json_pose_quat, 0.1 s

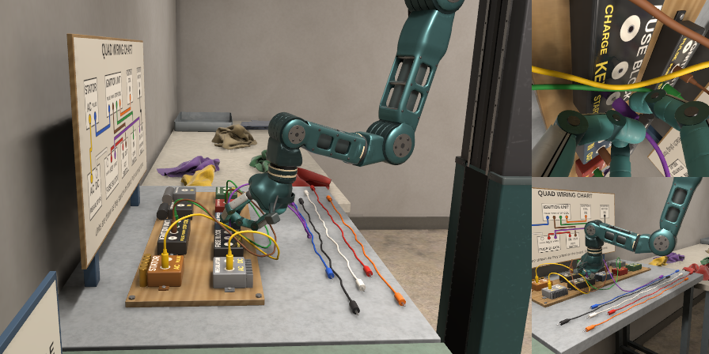R 515 86 943, 65 -31 -69, 62 -30 72, 17, tips 0 14 132, 16 9 153, -16 9 152. Base. Camera 551 1150 1310, -10 -97 -24, -100 9 3
{"arm": {"position": [0.515, 0.086, 0.943], "rotation": [0.330, 0.779, 0.490, 0.213], "gripper": 0.017, "thumb": [0.000, 0.014, 0.132], "index": [0.016, 0.009, 0.153], "middle": [-0.016, 0.009, 0.152]}, "base": [0.000, 0.000, 0.000]}

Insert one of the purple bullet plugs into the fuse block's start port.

{"arm": {"thumb": [0.000, 0.014, 0.133], "index": [0.015, 0.009, 0.152], "middle": [-0.016, 0.010, 0.152]}}
